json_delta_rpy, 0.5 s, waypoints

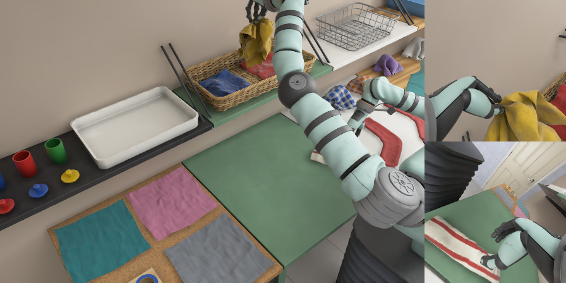R 426 -195 134, 0 0 -100, 1 100 0, 40, tips 12 13 104, 18 66 105, 3 66 105. L 710 45 568, 41 0 -91, -91 0 -41, 0, tips 12 -31 105, 20 -40 105, 2 -40 105. Base. Camera -146 796 1028, 64 -42 -65, -58 -81 -4

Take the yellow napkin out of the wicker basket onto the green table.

{"right": {"position": {"x": 0.1, "y": 0.1, "z": 0.0}, "rotation": {"roll": -0.1, "pitch": 0.0, "yaw": 0.0}, "grip": 0.50, "thumb": {"thumb_x": 0.1, "thumb_y": 0.3, "thumb_z": 0.0}, "index": {"index_x": 0.0, "index_y": -0.4, "index_z": 0.0}, "middle": {"middle_x": 0.0, "middle_y": -0.4, "middle_z": 0.0}}, "left": {"position": {"x": -167.0, "y": 24.2, "z": -5.1}, "rotation": {"roll": 0.4, "pitch": 4.1, "yaw": -1.5}, "thumb": {"thumb_x": 3.1, "thumb_y": -20.5, "thumb_z": -7.9}, "index": {"index_x": -4.2, "index_y": 10.7, "index_z": -4.6}, "middle": {"middle_x": 2.6, "middle_y": 5.4, "middle_z": -2.9}}, "base": {"forward": 0.1, "left": 0.0, "turn_left": 0.0}}
